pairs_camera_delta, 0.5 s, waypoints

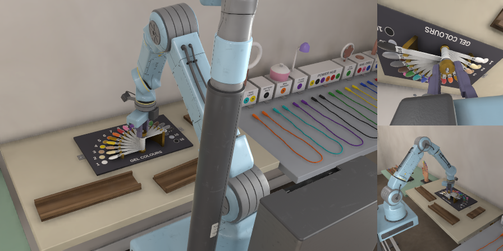R -147 13 1372, -9 82 56, -46 47 -76, 25. Base. Camera 1679, 8 -83 -56

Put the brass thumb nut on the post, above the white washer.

position x=+0 y=+0 z=+0 grip=+10 | base forward=+0 left=+0 turn_left=+0.0
